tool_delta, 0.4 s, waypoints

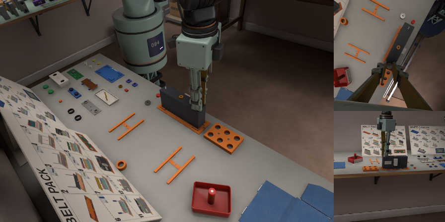R 58 485 521, 0 100 0, 44 0 90, 22. Base. Camera 606, -7 71 70, 100 9 0

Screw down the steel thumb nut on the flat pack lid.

R500500500500500545510 B500500500
